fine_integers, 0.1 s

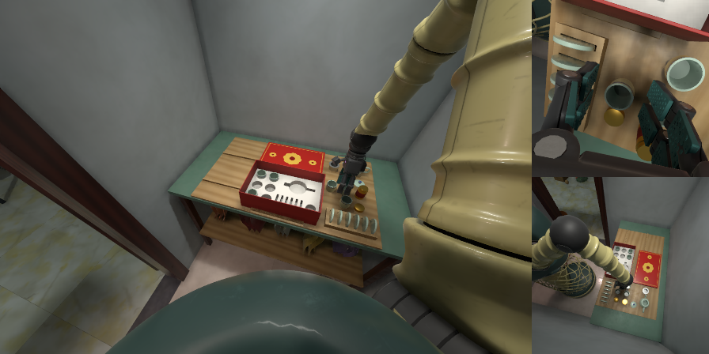R 538 -479 136, -17 11 -98, 83 -52 -20, 59. Base. Head -14 47. Camera 128 -21 733, 67 -17 -73, -25 -97 0
53761,-47892,13613,-25872,-14347,1470,5856,0,0,0,-2491,8128

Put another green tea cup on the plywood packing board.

55649,-43209,15634,-25850,-14324,1497,5857,0,4,0,-2464,8128
